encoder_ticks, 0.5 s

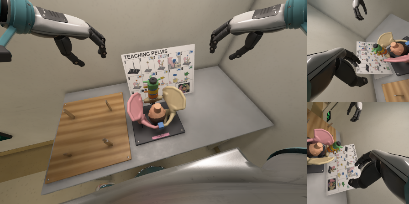R joints 149 94 -111 133 97 -65 -7, 405 -319 383, 33 -7 -94, 68 72 18, 46, tips 15 16 124, 24 77 125, 6 78 125. L joints 108 46 -76 116 89 -61 1, 479 85 384, 29 -3 -96, -35 92 -14, 50, tips 15 -14 124, 24 -79 126, 6 -79 125. Torso joints 296. Base. Head -15 55. Camera 142 -18 578, 55 -15 -82, -26 -97 0
3741,3116,787,3556,3155,1304,1964,46,15,16,124,24,77,125,6,78,125,3272,2574,1180,3364,3063,1352,2063,50,15,-14,124,24,-79,126,6,-79,125,296,0,0,2048,1878,2675

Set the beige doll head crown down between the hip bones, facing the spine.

3741,3116,787,3556,3155,1303,1964,46,15,16,124,24,77,125,6,78,125,3216,2593,1220,3286,3190,1368,1792,50,15,-13,124,24,-79,126,6,-79,125,296,0,0,2048,1878,2675
